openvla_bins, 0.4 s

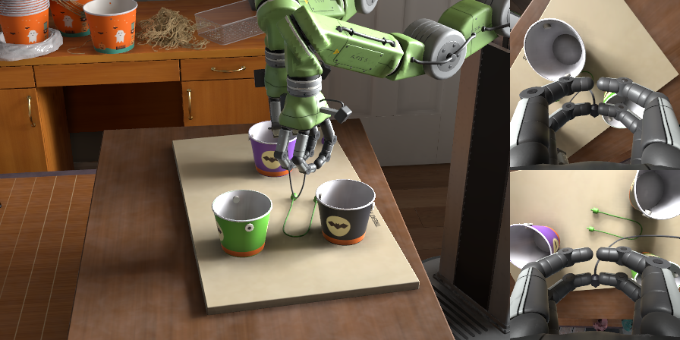R 60 -76 1658, 7 85 53, 6 52 -85, 3, tips 18 -9 131, 18 9 130, -18 11 131, -18 -11 131. L 93 -3 1533, 5 89 45, -62 38 -69, 3, tips 19 9 130, 18 -9 130, -18 -11 130, -18 11 131. Base. Camera 924, -1 -87 -49

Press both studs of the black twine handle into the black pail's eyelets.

134 129 139 133 39 80 6 128 128 128 128 128 128 128 127 127 128 129 128 158 127 143 127 116 121 6 128 128 128 128 128 128 128 128 128 128 128 128 128 128 128
